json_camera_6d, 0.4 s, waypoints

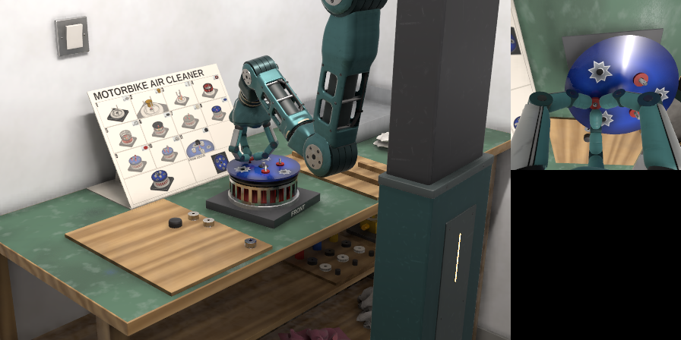R -12 -24 1836, 1 94 35, 34 33 -88, 14, tips 0 -16 136, 13 8 136, -13 8 136. Base. Camera 1541, 0 -93 -36
{"arm": {"position": [-0.012, -0.024, 1.836], "rotation": [0.941, -0.126, 0.314, 0.338, 0.331, -0.881], "gripper": 0.014, "thumb": [0.000, -0.016, 0.136], "index": [0.013, 0.008, 0.136], "middle": [-0.013, 0.008, 0.136]}, "base": [0.000, 0.000, 0.000]}

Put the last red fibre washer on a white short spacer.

{"arm": {"position": [-0.012, -0.015, 1.839], "rotation": [0.942, -0.128, 0.311, 0.336, 0.332, -0.881], "gripper": 0.000, "thumb": [0.000, -0.015, 0.135], "index": [0.010, 0.005, 0.133], "middle": [-0.010, 0.006, 0.134]}, "base": [0.000, 0.000, 0.000]}
